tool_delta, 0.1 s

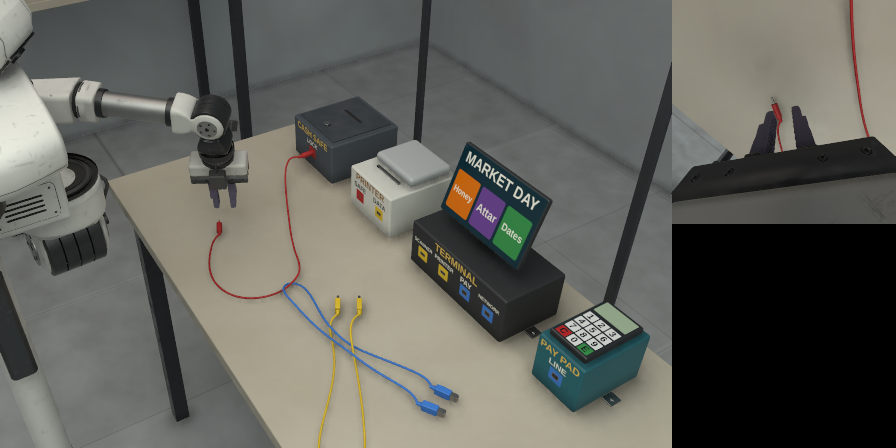R -232 934 1283, 0 98 18, 100 -1 2, 23. Base. Camera 1006, 0 61 79, 100 0 0

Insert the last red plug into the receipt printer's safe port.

R487486516502499489500
